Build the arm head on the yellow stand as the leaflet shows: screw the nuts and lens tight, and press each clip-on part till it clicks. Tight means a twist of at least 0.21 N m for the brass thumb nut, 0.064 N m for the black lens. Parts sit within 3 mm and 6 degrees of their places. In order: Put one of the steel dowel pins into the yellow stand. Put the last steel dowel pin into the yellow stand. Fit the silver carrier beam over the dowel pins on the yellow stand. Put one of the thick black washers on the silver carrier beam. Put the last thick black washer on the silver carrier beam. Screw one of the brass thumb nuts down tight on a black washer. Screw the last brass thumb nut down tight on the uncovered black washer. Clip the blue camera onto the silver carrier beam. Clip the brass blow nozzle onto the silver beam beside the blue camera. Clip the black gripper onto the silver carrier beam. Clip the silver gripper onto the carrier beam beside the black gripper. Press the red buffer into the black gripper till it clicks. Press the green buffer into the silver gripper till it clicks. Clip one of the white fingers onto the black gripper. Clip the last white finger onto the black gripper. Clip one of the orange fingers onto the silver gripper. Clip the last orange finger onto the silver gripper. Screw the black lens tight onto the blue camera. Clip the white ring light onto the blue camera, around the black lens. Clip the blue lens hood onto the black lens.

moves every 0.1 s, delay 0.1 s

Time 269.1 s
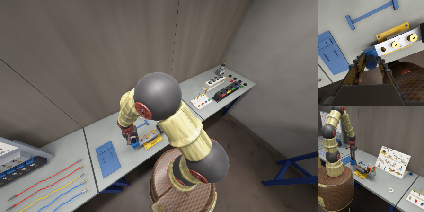C551 R450700324500600499590501543041e499545291

R501498500500444501500
R502498500500444501500
R502498500500444501500
R501499499501443501500
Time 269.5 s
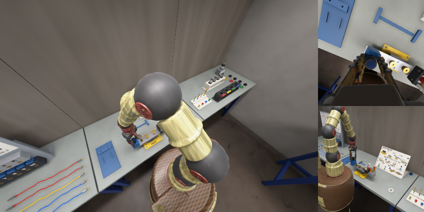C551 R450700324499600499530501596041e499545291

R501499499501443501500
R502499499500444501500
R502498500500444500500
R501498500500444500500
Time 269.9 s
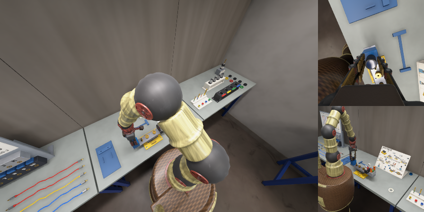C551 R450700324499600499459500591041e499545291

R501498500500443501500
R502499500500443501500
R502499499501444501500
R501498499501444501500
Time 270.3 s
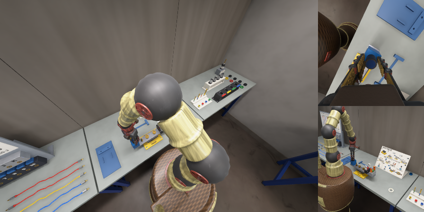C551 R450700324499600499405500531041e499545291

R501498500500444501500
R502498500500445501500
R502499500500455501500
R502499499500467500487
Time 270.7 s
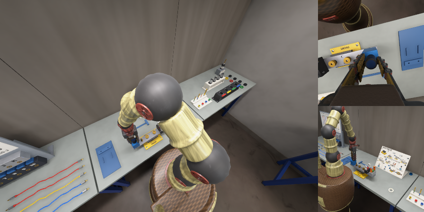C551 R450700324499600499415499448041e499545290

R501498500500482500500
hold
hold
hold
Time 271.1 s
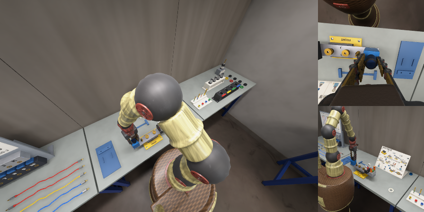C551 R450700324499600499424499435033e499545290

hold
hold
R502499500500500500494
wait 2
R502499500500513500500
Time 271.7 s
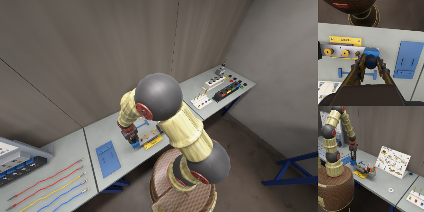C551 R450700324499600499424499435032e499545291

R502499500500527500500
R502499500500542500500
R502499499500553499500
R502499499500559499500
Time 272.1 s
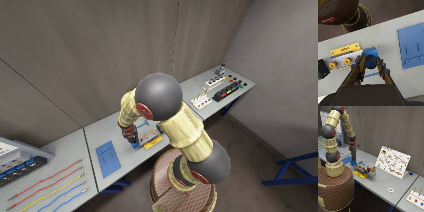C551 R450700324499600499403499475032e499545291

R502499499500560499500
R502499499499560499500
R502499499499560499500
R502499499499561499500
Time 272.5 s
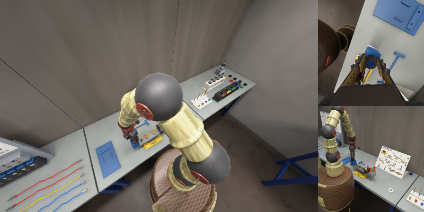C551 R450700324498600500426499567032e499545290

R502499499499561499500
R501499499499560499500
R501499499499560499500
R501499499499560499500
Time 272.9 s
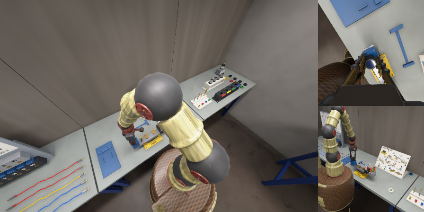C551 R450700324499600500505500600032e499544290

R501499500499561500500
R501499500499561500500
R501499500499560500500
R501499500500560500500
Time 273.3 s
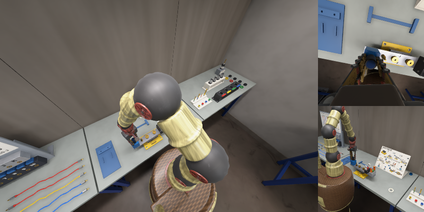C551 R450700324500600499581501559033e498545291

R501499500500560500500
R501499500500560500500
R501499500500561500500
R501499500500561500500
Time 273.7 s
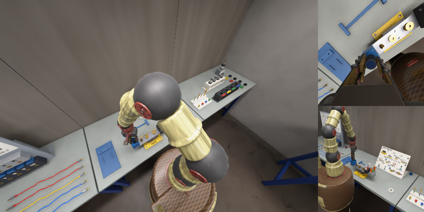C551 R450700324499600499597501475032e498544291

R501499500500560500500
R501499500500560499500
R501499500500560499500
R502499500500560499500
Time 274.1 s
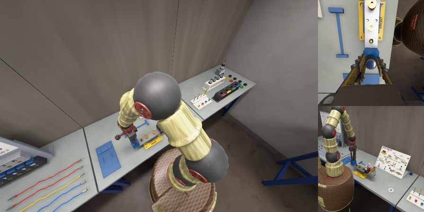C551 R450700324499600500552500415033e498544291

R502499500500558500500
R502499500500548500500
R502499500500536500510
R502499500500522500508
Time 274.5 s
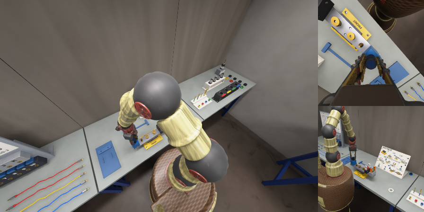C551 R450700324499600500473499404032e499544291

R502499500500510500500
R502499500500494500500
R501498500500479500500
R501498499500463500500
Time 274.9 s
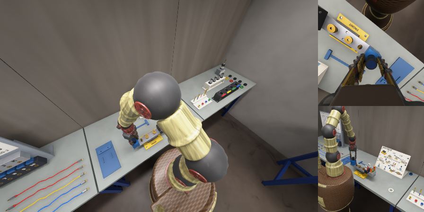C551 R450700324499600500478499402041e498544291

R501498499500452501500
R502499499500448501500
R502499500500447501500
R502498500500447500500
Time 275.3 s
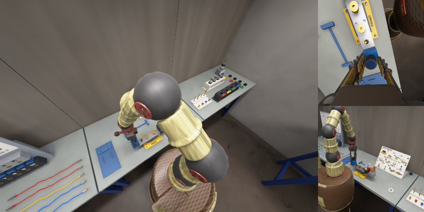C551 R450700324499600499549500413041e499544291

R501498500500447500500
R501498500500447501500
R501499500500447501500
R502498500500447501500
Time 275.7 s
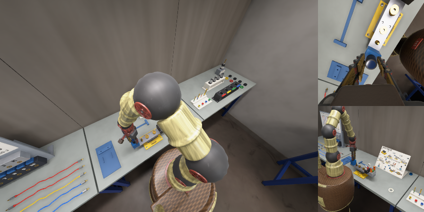C551 R450700324499600499596501472041e499544291

R502499499500447501500
R501498500500447501500
R501499500501447500500
R501499500501447500500
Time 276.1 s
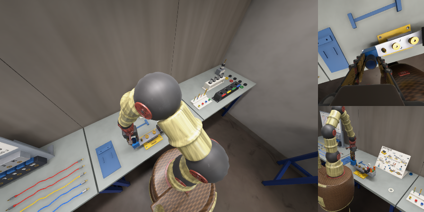C551 R450700324499600499588501548041e499545291

R502499499500449501500
R502498500500458501500
R502498500500469500487
R501498500500483500500
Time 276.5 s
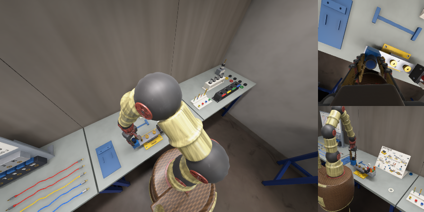C551 R450700324499600499544501590041e499545291

R501499499
hold
hold
hold
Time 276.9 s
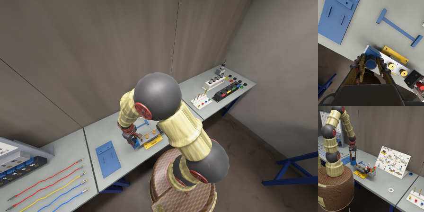C551 R450700324499600499539501592033e499545291

hold
hold
R501498500500500500494
hold
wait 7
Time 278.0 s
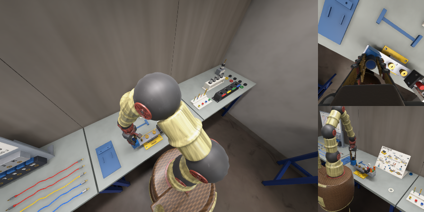C551 R450700324499600499539501592032e498545291

R501497499
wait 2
R501497499500510500500
R501497499500522500500
R501497499500535500500
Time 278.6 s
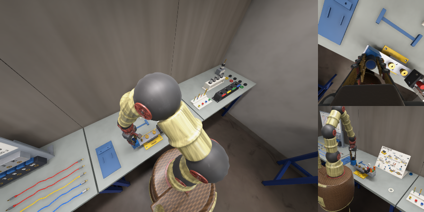C551 R450700324499600500548501588032e498545290

R501497499500545500500
R501497499500550500500
R501497499500552500500
R501497499500552500500
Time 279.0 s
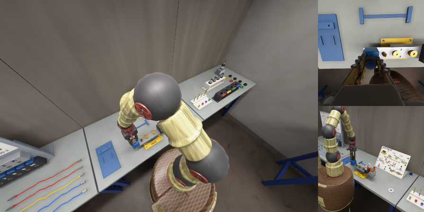C551 R450700324499600500591501541032e499545290

R501497499500551500500
R501497499499551500500
R501497499499550500500
R501497499500541500500
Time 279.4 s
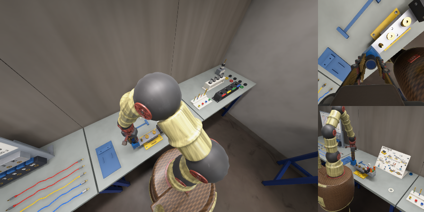C551 R450700324499600499595501468032e499545290

R501497499500531500500
R501497499500525500500
R501497499500523500500
R501497499500522500500
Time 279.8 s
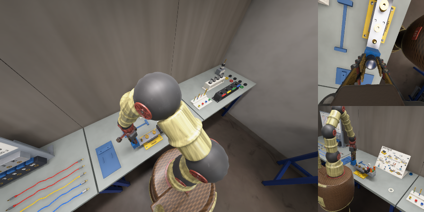C551 R450700324499600500575500433032e499544290

R501497500500522500500
R501497500500522500500
R501497500500522500500
R501497500500521500500
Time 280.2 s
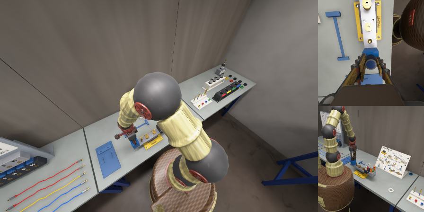C551 R450700324499600500547500411032e499544291

R501497499500520500500
R501497500500516500500
R502499500500494500500
R502499500
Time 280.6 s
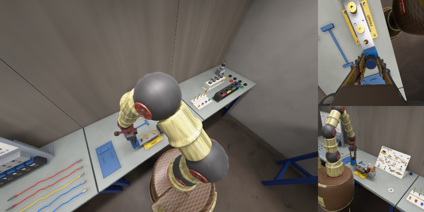C551 R450700324499600500525500403033e498544291

hold
hold
hold
R501499500500499500512
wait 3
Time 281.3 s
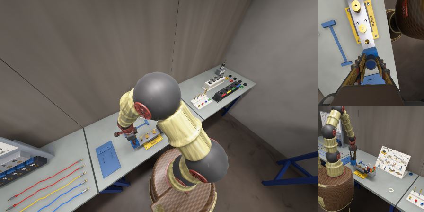C551 R450700324499600500535500406032e498544291

hold
hold
R502498499
hold
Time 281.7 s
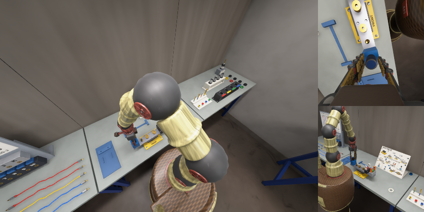C551 R450700324499600500535500406045e498544291

hold
hold
R502501499
R502503499
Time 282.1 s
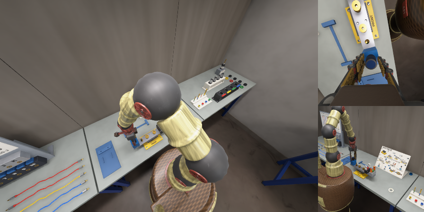C551 R450700324499600500535500406045e498545291

R502503499
R502506499
R502508499
R502509499
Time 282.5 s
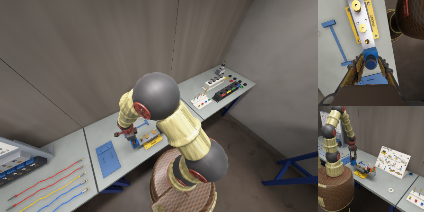C551 R449701325499600500535501406045e497545292

R503510499
hold
hold
R502504499500500500524
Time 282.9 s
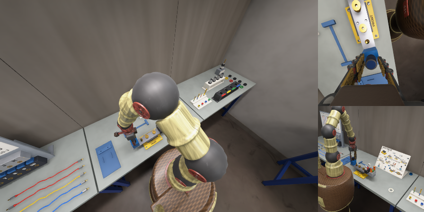C551 R449701325499600500535500406045e497545292

R502497499
R502487499
R502476499
R504463499
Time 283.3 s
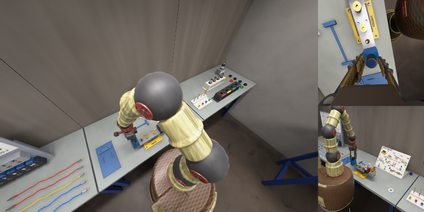C551 R450696324499600500535500406049e502542288

R505454500
R510445506500498500500
R520442512499495500500
R535450522499491499500
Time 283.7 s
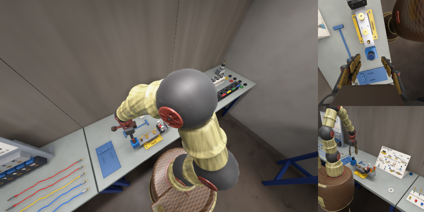C551 R452678326498600501537501407070e512537282

R547464531500486499500
R555480537500481499500
R559491539500478499500
R561497539500475498500
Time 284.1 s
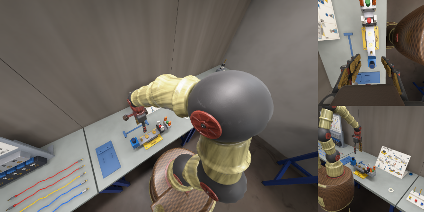C551 R474665341497600500560501420070e525533275

R561499539501473498500
R561499539501471499500
R562499539501470499500
R562499540501469498500
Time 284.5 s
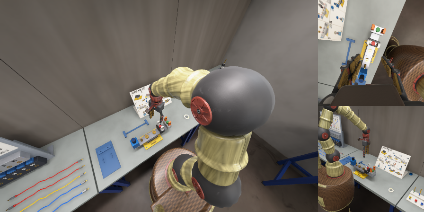C551 R499665357497600499587502451070e527533279

R562500540501469498500
R561500540502469498500
R561499539502469498500
R561499539501470498500
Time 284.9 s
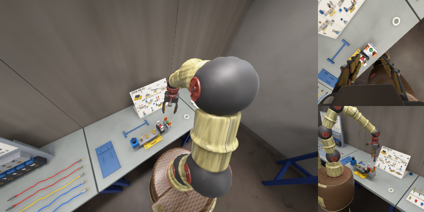C551 R524665374498600500600502494070e529535290

R561499539501471498500
R561500539501472499500
R561501538501474499500
R560507538501477498500
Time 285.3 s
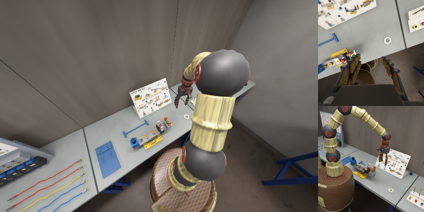C551 R549665391498600499594502534070e536539305

R557516536502480498500
R547532530502485499500
R536546523501490499500
R522559513501494498500
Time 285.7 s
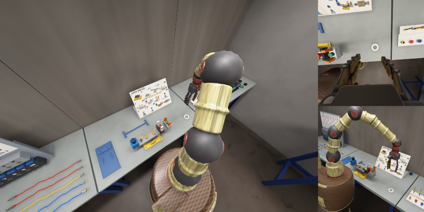C551 R568677404498600499584502554070e545549322

R510566505
R502570499
R500569498
R500567498
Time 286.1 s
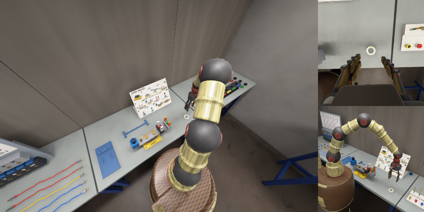C551 R571702406499600500583501556070e549558332

R500561498
R500546498
R499530498
R499513499
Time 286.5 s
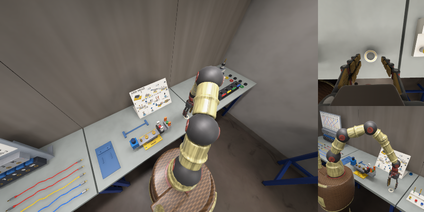C551 R571726405500600500583500556070e553574344

hold
hold
R500499498
hold
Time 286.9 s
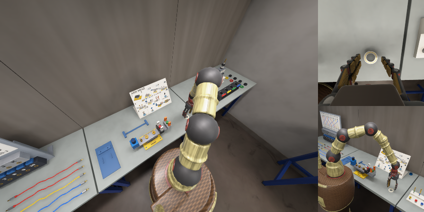C551 R571728406500600501583500556070e553575345

hold
hold
R499499498
hold
R499498498
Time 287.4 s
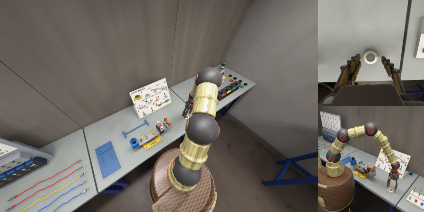C551 R571728405500600501583500556070e553575345

hold
hold
R501509497
R502519495
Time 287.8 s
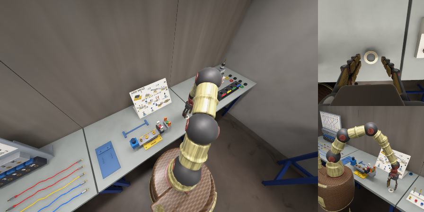C551 R571729405500600501583500556070e553576345

R501521495
R500515499
R500507499
R500502498
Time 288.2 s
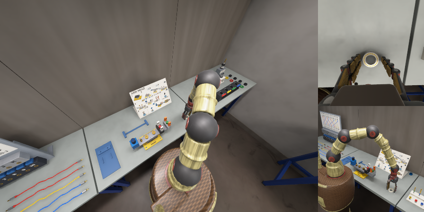C551 R571737404500600500583500556070e554580348

hold
R499498498501501500472
hold
R500498499500500500500
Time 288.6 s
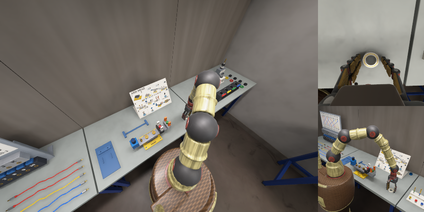C551 R571737404500600501583499555070e554581348

hold
hold
hold
hold
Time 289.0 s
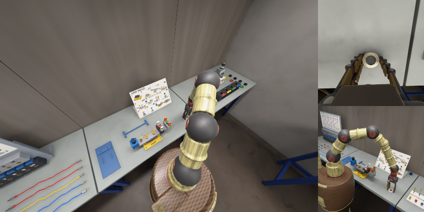C551 R571737404500600501583500556053e555581348

hold
hold
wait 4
R499497498
hold
